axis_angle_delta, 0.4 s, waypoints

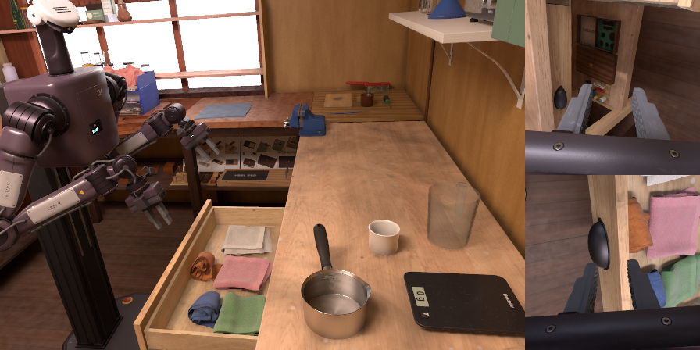R 345 -150 902, 41 -1 -91, 91 -1 41, 30. L 416 231 972, 58 -1 -81, -81 1 -58, 40. Base. Camera 824 -1132 1514, -14 90 -42, 99 12 -7

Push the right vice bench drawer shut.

right position: 0.6 -0.1 -0.3; rotation: 0.24 0.97 0.03 0.3
left position: 0.7 -0.1 -0.2; rotation: 0.21 0.98 0.01 0.4
base: 0.0 0.0 0.0
